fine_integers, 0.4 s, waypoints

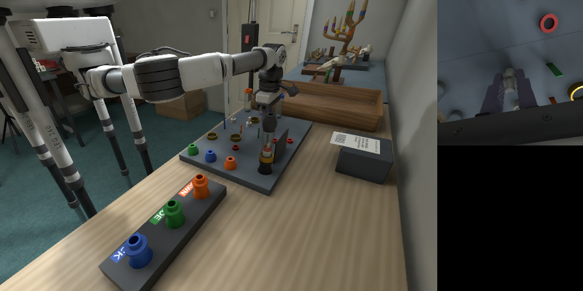R 697 311 52, 0 0 -100, 2 -100 0, 19. Camera 947 -325 387, -50 68 -54, 82 57 -4
69678,31087,5197,31395,370,-1,1857

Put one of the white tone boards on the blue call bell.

69704,25456,11444,31403,364,-13,1372
